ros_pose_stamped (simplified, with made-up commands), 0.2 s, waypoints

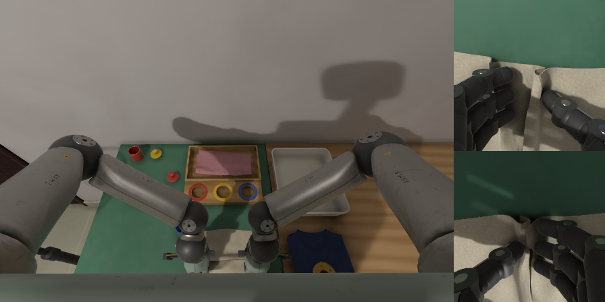R 227 -89 19, 0 1 -100, -100 0 0, 10, tips 0 -15 145, 23 17 147, 0 13 147, -23 10 147. L 228 89 18, 0 1 -100, 100 1 0, 27, tips 0 22 145, 23 -24 147, 0 -23 147, -23 -21 147. Base. Camera 125 0 799, 58 0 -82, 0 -100 0
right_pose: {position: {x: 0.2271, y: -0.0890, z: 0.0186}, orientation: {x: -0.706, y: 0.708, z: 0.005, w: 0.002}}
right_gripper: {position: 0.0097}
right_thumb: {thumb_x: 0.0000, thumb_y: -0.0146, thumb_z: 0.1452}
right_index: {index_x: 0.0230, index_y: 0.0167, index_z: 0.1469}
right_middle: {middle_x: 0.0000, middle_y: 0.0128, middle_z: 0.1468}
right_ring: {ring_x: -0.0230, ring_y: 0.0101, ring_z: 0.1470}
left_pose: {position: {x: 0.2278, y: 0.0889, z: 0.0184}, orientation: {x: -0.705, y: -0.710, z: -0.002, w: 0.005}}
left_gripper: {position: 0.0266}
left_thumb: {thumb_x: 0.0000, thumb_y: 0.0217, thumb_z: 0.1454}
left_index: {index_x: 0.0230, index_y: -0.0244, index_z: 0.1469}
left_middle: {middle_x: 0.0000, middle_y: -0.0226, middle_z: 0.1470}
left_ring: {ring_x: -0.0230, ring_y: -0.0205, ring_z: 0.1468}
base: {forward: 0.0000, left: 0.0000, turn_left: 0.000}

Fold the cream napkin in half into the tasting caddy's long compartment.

right_pose: {position: {x: 0.2279, y: -0.0888, z: 0.0162}, orientation: {x: -0.706, y: 0.708, z: 0.005, w: 0.003}}
right_gripper: {position: 0.0000}
right_thumb: {thumb_x: 0.0000, thumb_y: -0.0121, thumb_z: 0.1445}
right_index: {index_x: 0.0230, index_y: 0.0174, index_z: 0.1471}
right_middle: {middle_x: 0.0000, middle_y: 0.0101, middle_z: 0.1464}
right_ring: {ring_x: -0.0230, ring_y: 0.0011, ring_z: 0.1462}
left_pose: {position: {x: 0.2298, y: 0.0889, z: 0.0164}, orientation: {x: -0.704, y: -0.710, z: 0.001, w: 0.003}}
left_gripper: {position: 0.0178}
left_thumb: {thumb_x: 0.0000, thumb_y: 0.0122, thumb_z: 0.1455}
left_index: {index_x: 0.0230, index_y: -0.0240, index_z: 0.1468}
left_middle: {middle_x: 0.0000, middle_y: -0.0226, middle_z: 0.1460}
left_ring: {ring_x: -0.0230, ring_y: -0.0193, ring_z: 0.1470}
base: {forward: 0.0004, left: -0.0002, turn_left: -0.001}
